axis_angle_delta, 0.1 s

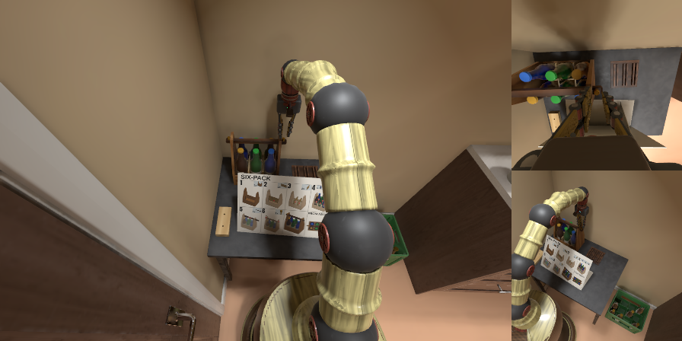R 750 -81 1082, -2 0 -100, -20 -98 0, 22. Base. Camera 55 177 1763, 59 -11 -80, -18 -98 0

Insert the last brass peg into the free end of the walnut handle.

position: -0.6 0.4 3.0; rotation: -0.19 -0.98 0.00 0.4; gripper: 5.5
